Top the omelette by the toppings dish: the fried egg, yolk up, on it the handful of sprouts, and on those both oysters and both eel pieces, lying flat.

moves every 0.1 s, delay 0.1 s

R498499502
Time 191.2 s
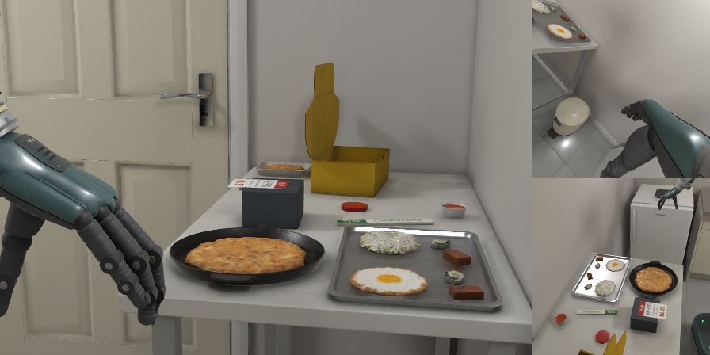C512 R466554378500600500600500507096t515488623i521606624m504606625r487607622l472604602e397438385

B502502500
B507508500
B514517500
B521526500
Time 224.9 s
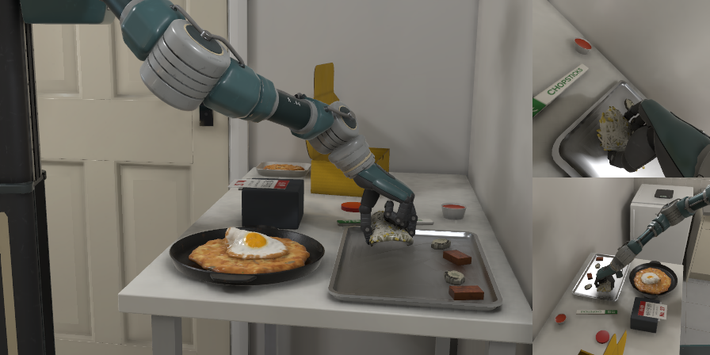C512 R557590544501600500600499498032t515516624i515580625m506545563r490543556l478542551e474514490

R498502500m500499505r500498504l501499503
R498499500t500502500m500499505r500499504l501499503
R498491500i500498500m500500505l500499503e502493495
R498482500m500500505r500500503
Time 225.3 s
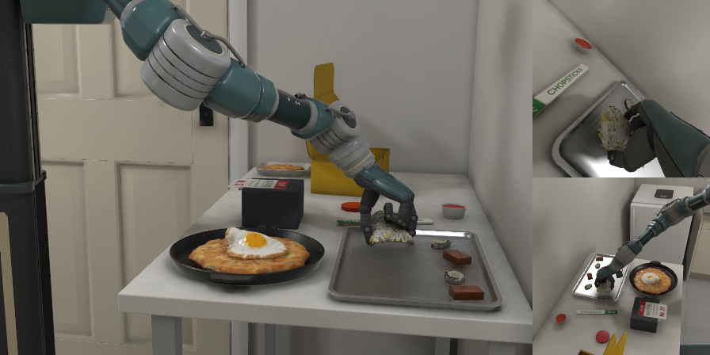C512 R557590543500600500600500498033t515515624i515582625m506543566r490541560l479540555e474514490

R494470499500496500500l500499502
R487464498500492500500t500503500r500499502
R474469493500486500500m500501503
R460482488500480500500l501500501
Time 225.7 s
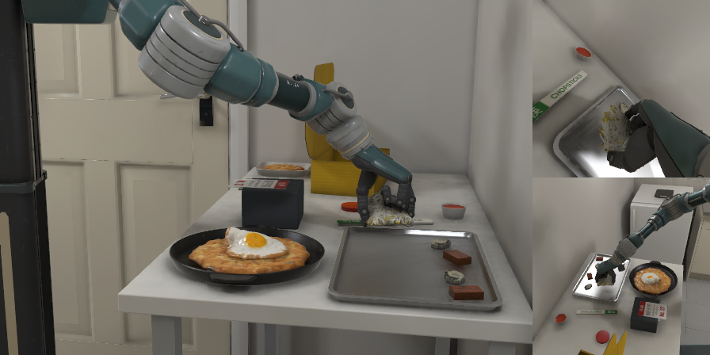C512 R554580543501600500600499504035t515514625i515585625m506543570r490541563l478539557e474508484

R450494485500477501500i500495500r500500501
R448498485500476500500e473473465
R448501486500476501500
R449500485501476501500
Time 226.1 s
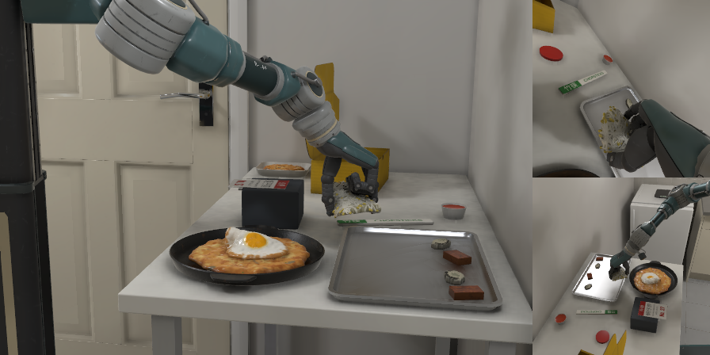C512 R536575537501600499594499533036t515513625i515585625m507543570r490540565l479539558e463499469

R448500485501476501500m500500503
R448500485500477500500
R448501485500477500500
R449503485500478501500
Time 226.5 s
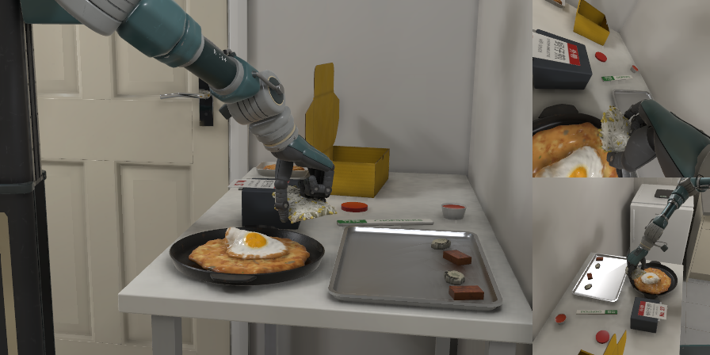C512 R515575531501600500578499563036t515513625i515586625m507543571r490540565l479539558e452487459

R460512488501483501500
R472524493500489501500
R485526497
R494521500
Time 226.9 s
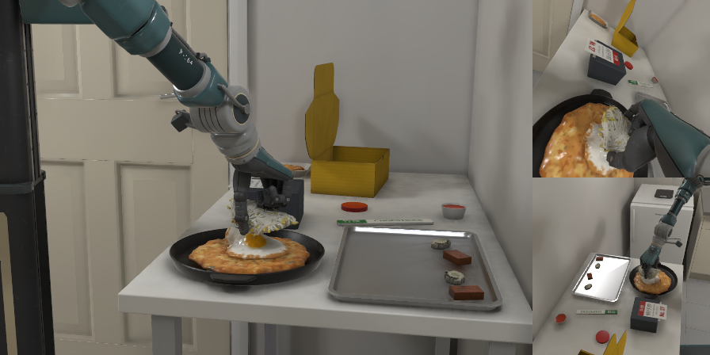C512 R499580525501600500560499580036t516513625i515586625m507543572r490540565l479539558e447481455

R498511502
R499504502500500500500
hold
hold
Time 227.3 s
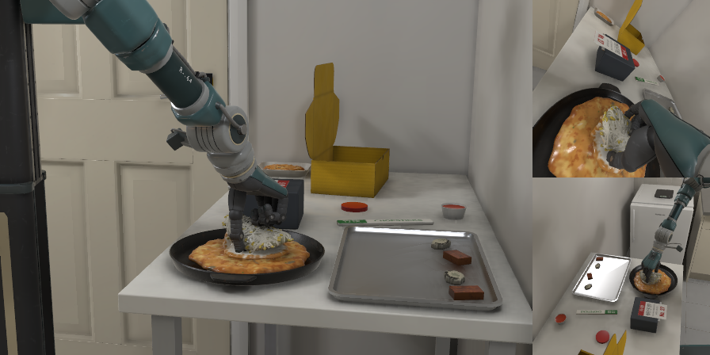C512 R498586525500600500559500581036t516513625i515586625m507543572r490540565l479539558e448484456

R498502501
R498503501
hold
R499501502
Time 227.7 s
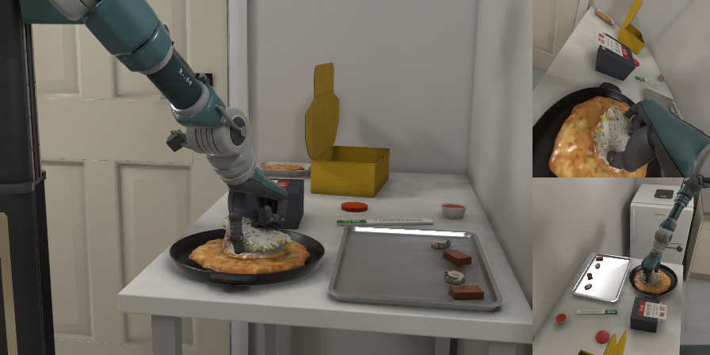C512 R497587525500600500559500581036t515513625i515586625m507543572r490540565l479539558e448484456

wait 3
Rt500501500i500498500
Rt499492501i499506501
Rt500484500i500513500r500500501l500500501
Rt500483500i500513499m499501502
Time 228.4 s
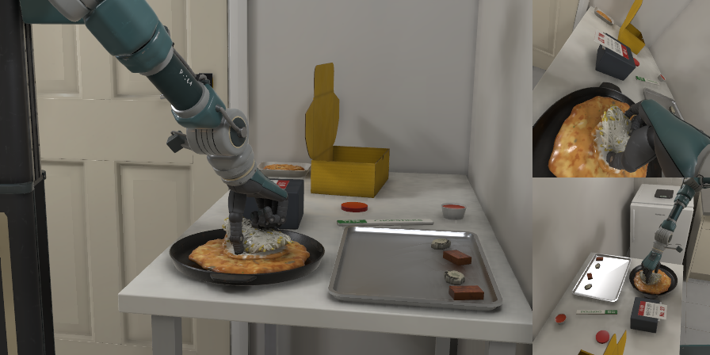C512 R498587525500600500559500581041t515510625i515589626m507543572r490540565l479539558e448484456

Rt500484498r500500501
Rt500489497i500507498m500500501
Rt500492498
Rt500497499
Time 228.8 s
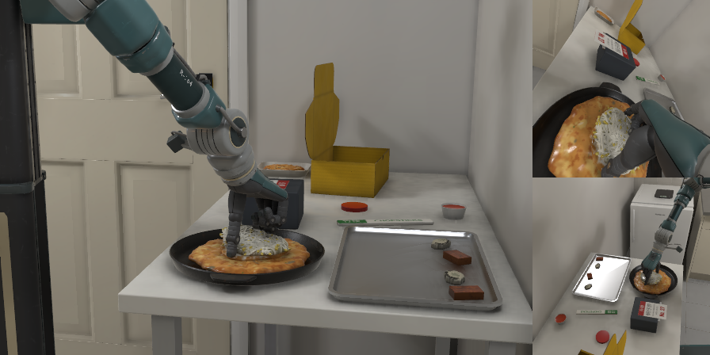C512 R498587525500600500559500581068t515491624i515603624m506544574r490540566l479539559e448484456

hold
hold
hold
hold
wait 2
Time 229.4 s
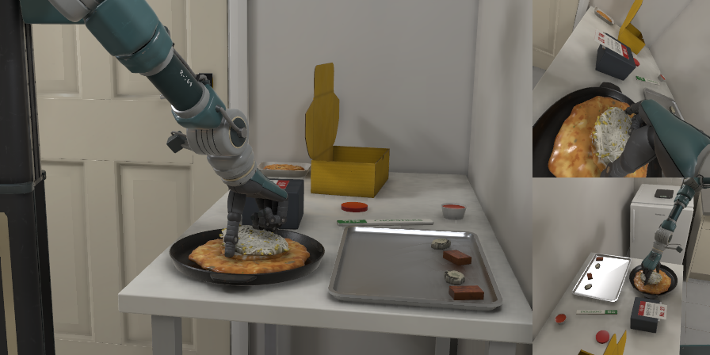C512 R498587525500600500559500581072t515488623i515606623m506543574r490540566l479539559e448484456

hold
hold
hold
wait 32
R498494501
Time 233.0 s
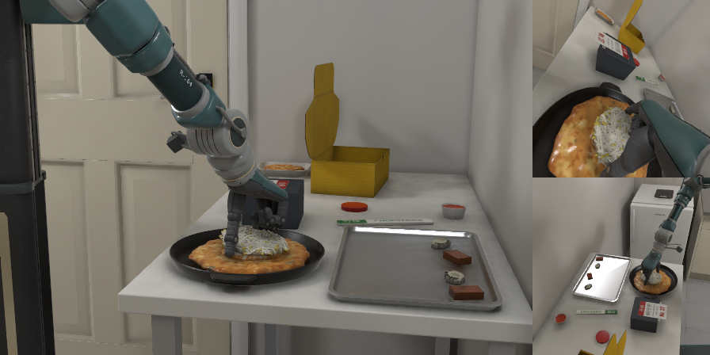C512 R498587525500600500559500581072t515488623i515606623m506543574r490540566l479539559e448484456

R499487501
R503482500
R510481497500501500500t500508502i500491502
R524487492500506500500t500513502i500486502
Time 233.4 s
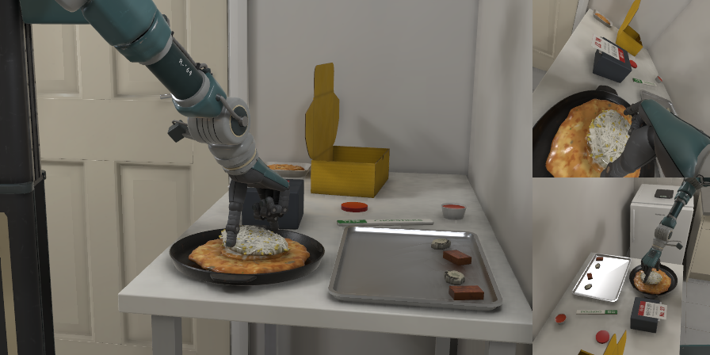C512 R499582525500600500559500581072t515488623i515606624m506543574r490540566l479539559e447481455

R537494487500512500500t500515500i500483497
R545500484500518500500t500512496i500487492
R548502482499522500500t500509491i500489485e512510507
R549504482499523499500t500512484i501489486e513512508
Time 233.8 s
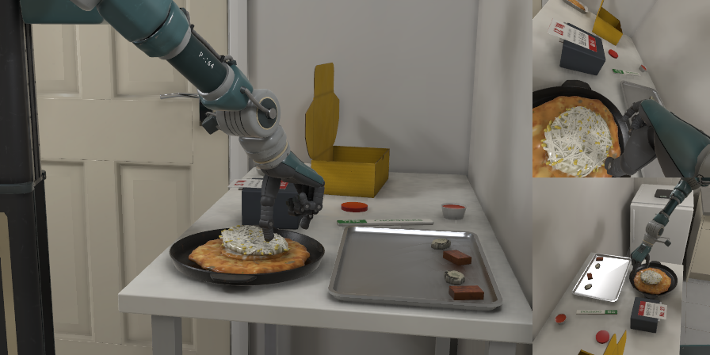C512 R515580519500600501573500568044t515505622i515585619m506543574r490540566l479539559e450481456

R550503482499524499500t501509486i502490491
R549503482500524499500t501511490i501497496
R549503482500524499500t500504496i500497499
R549503482499524499500t500503499
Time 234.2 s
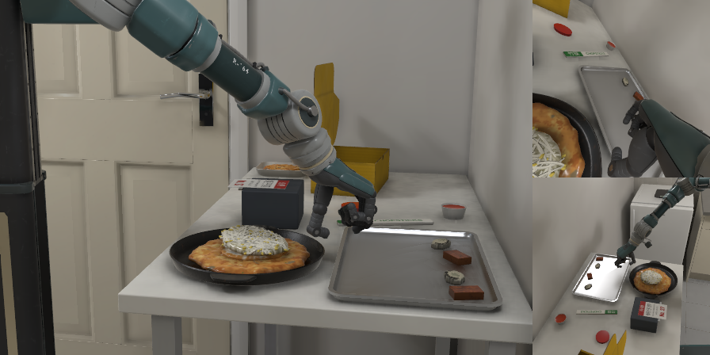C512 R535581511500600501592500539026t516518607i517575608m506543574r490540566l479539559e456487460

R549503482499524500500i500498500
R549503482499524499500t500504499i500496499m500500498r500500498l500500499
R548503482499523499500t501500500i500499500m500501500r500500501l501500500
R545502483499518499500t500502499i500497499m500500499r500500499
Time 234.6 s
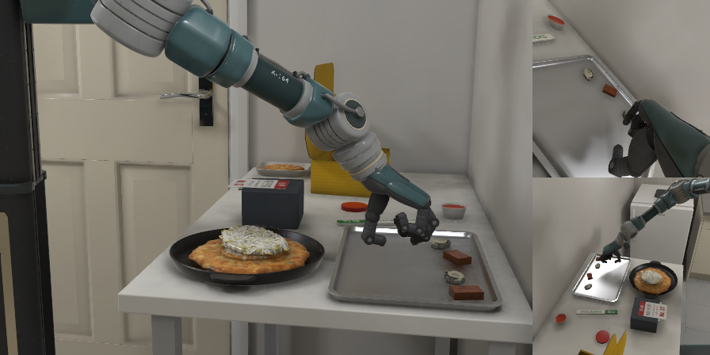C512 R556583503500600501600500506022t516521606i517572607m506543573r490540565l478539559e464495467

R540501485499511499500t500500501i500502501m500500501r500500501l500500501
R530501489499506499500e523503520
R519501493499502500500
R509499497
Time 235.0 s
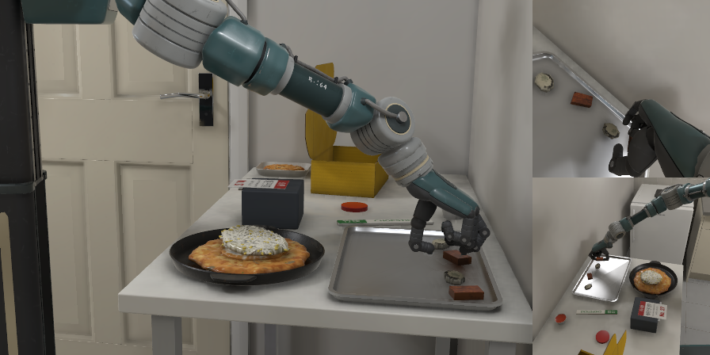C512 R571584497500600500600500491022t516521607i517573608m506543574r490540566l478539560e474499477

hold
R499499501
hold
hold
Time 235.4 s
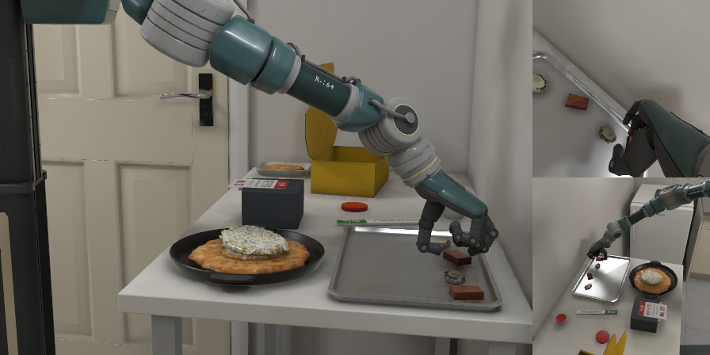C512 R573584496500600500600500491022t516521607i517573608m506543574r490540566l478539560e476499479

R499505504500499500500
R499512507500498500500
R499519509500496499500
R499521509500496499500
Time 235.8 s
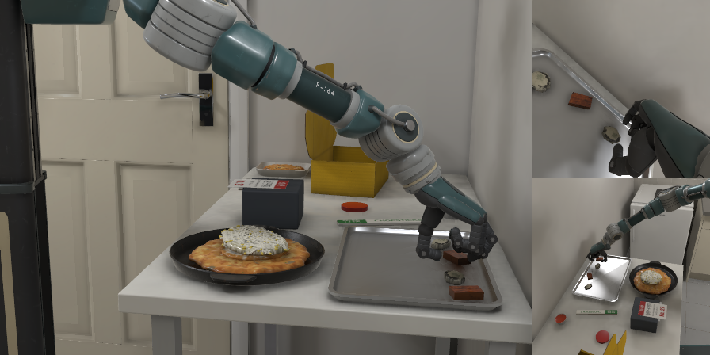C512 R573587497500600500600500493022t516521607i517573608m506543574r490540566l478539560e477500480

R499518505
R499512503
R498506501
R496502502
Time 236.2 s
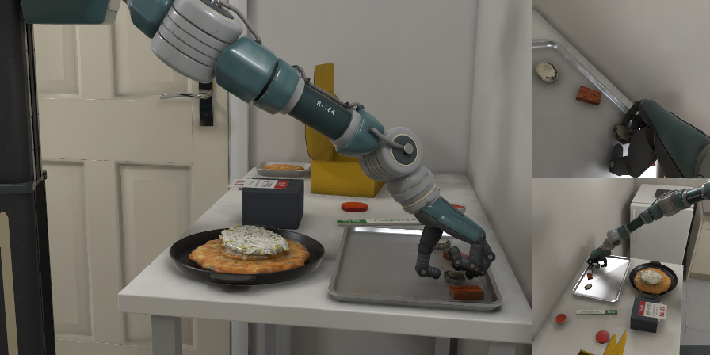C512 R573595499500600500600500496022t516521607i517573608m506543574r490540566l478539560e478504485

R496500501
R496501501
hold
hold
Rt501503499i500497500
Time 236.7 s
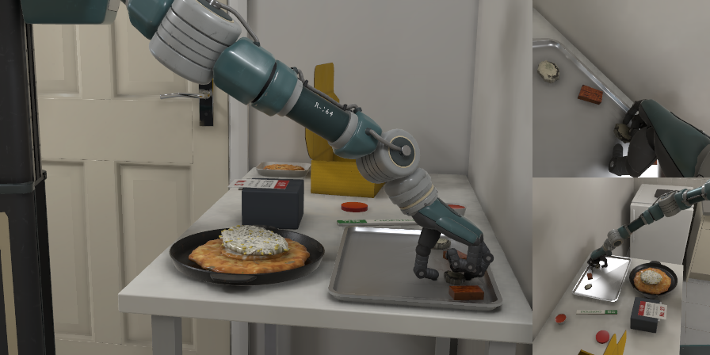C512 R573595499501600500600499496022t516521607i517573607m506543574r490540566l478539560e478505485

Rt501505499i500495500
hold
Ri500495500
Ri500496500
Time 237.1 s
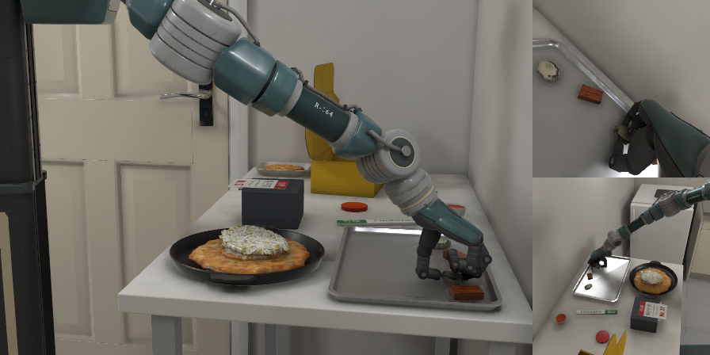C512 R573595499501600500600499496016t517525606i517569607m506543574r490540566l478539560e478505485

Ri500496501
Rt500502501
Rt500501500i500500501
Rt500502500i500498500m500500499r500500499l501500499
Rt500502499m500500497r500500497l501500497
